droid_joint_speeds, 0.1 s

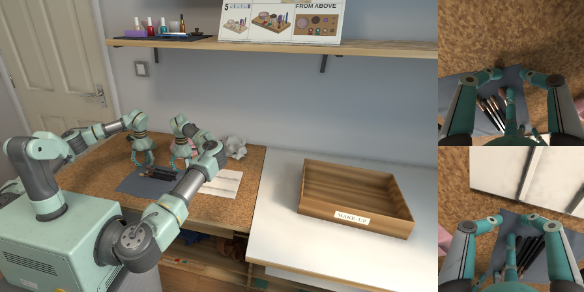R joints 105 19 -98 72 -112 111 31, 582 -108 15, 0 0 -100, -97 26 0, 35, tips 0 -25 147, 22 12 146, -22 12 146. L joints 96 17 -81 69 -134 127 22, 589 101 15, 0 0 -100, 97 25 0, 35, tips 0 26 146, 22 -13 146, -22 -13 146. Torso joints 129. Base. Camera -306 -514 666, 85 22 -47, 26 -97 1

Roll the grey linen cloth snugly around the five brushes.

[-0.02, -0.04, 0.00, -0.03, 0.00, -0.01, 0.01, 0.92, 0.000, 0.074, -0.030, -0.080, -0.052, -0.039, 0.071, -0.042, -0.038, -0.02, -0.03, 0.00, -0.02, -0.01, -0.02, 0.02, 0.91, 0.000, -0.074, -0.020, -0.089, 0.051, -0.040, 0.092, 0.051, -0.040, 0.000, 0.000, 0.000, 0.00]
